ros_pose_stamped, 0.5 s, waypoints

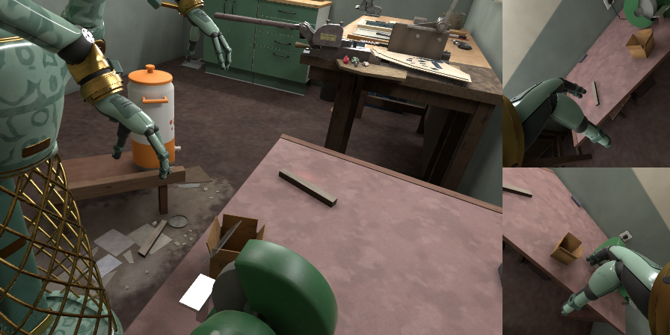R 364 11 932, 0 0 -100, 100 0 0, 81, tips 13 -10 103, 18 89 104, 3 90 105. L 283 362 1015, 1 0 -100, -100 2 -1, 81, tips 13 10 103, 18 -89 104, 3 -89 105. Camera 717 -407 1250, -30 81 -51, 91 40 10
right_pose: {position: {x: 0.3636, y: 0.0110, z: 0.9317}, orientation: {x: 0.707, y: 0.708, z: -0.001, w: 0.001}}
right_gripper: {position: 0.0806}
right_thumb: {thumb_x: 0.0126, thumb_y: -0.0103, thumb_z: 0.1033}
right_index: {index_x: 0.0178, index_y: 0.0890, index_z: 0.1043}
right_middle: {middle_x: 0.0034, middle_y: 0.0896, middle_z: 0.1053}
left_pose: {position: {x: 0.2835, y: 0.3621, z: 1.0151}, orientation: {x: -0.699, y: 0.715, z: -0.003, w: 0.005}}
left_gripper: {position: 0.0806}
left_thumb: {thumb_x: 0.0127, thumb_y: 0.0103, thumb_z: 0.1033}
left_index: {index_x: 0.0178, index_y: -0.0890, index_z: 0.1043}
left_middle: {middle_x: 0.0035, middle_y: -0.0895, middle_z: 0.1053}

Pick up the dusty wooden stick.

right_pose: {position: {x: 0.3643, y: 0.0104, z: 0.9315}, orientation: {x: 0.707, y: 0.708, z: 0.000, w: 0.001}}
left_pose: {position: {x: 0.4562, y: 0.3455, z: 0.9730}, orientation: {x: -0.550, y: 0.802, z: -0.096, w: 0.210}}
